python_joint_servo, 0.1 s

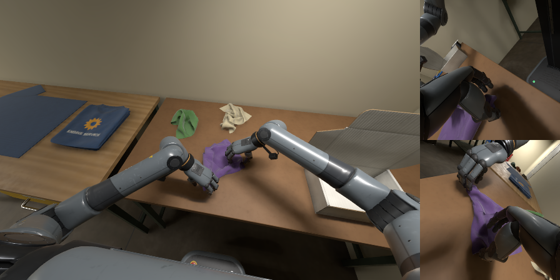R joints 42 44 -52 98 85 -62 -46, 530 -58 38, 1 0 -100, -4 100 0, 50, tips 17 13 124, 27 80 125, 6 80 125, -16 80 121. L joints 11 46 -35 128 71 -75 -53, 381 82 37, 8 -3 -100, 26 97 -1, 51, tips 17 -13 124, 27 -80 125, 6 -80 124, -16 -80 121. Torso joints 712. Base. Head 9 49. Camera 127 12 624, 65 10 -75, 15 -99 0
right.servo_j([0.731, 0.769, -0.906, 1.703, 1.487, -1.087, -0.810])
right.gripper.move(0.050)
right.move_thumb(0.017, 0.013, 0.124)
right.move_index(0.027, 0.080, 0.125)
right.move_middle(0.006, 0.080, 0.125)
right.move_ring(-0.016, 0.080, 0.121)
left.servo_j([0.184, 0.804, -0.618, 2.227, 1.234, -1.304, -0.934])
left.gripper.move(0.051)
left.move_thumb(0.017, -0.013, 0.124)
left.move_index(0.027, -0.080, 0.125)
left.move_middle(0.006, -0.080, 0.124)
left.move_ring(-0.016, -0.080, 0.121)
torso.move(0.712)
base.move(0.000, 0.000, 0.000)
head.move(0.151, 0.852)

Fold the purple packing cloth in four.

right.servo_j([0.730, 0.778, -0.901, 1.715, 1.489, -1.089, -0.801])
right.gripper.move(0.051)
right.move_thumb(0.016, 0.013, 0.123)
right.move_index(0.026, 0.079, 0.125)
right.move_ring(-0.016, 0.079, 0.121)
left.servo_j([0.181, 0.808, -0.612, 2.238, 1.233, -1.306, -0.921])
left.gripper.move(0.050)
left.move_thumb(0.016, -0.013, 0.124)
left.move_index(0.026, -0.080, 0.125)
left.move_ring(-0.015, -0.080, 0.121)
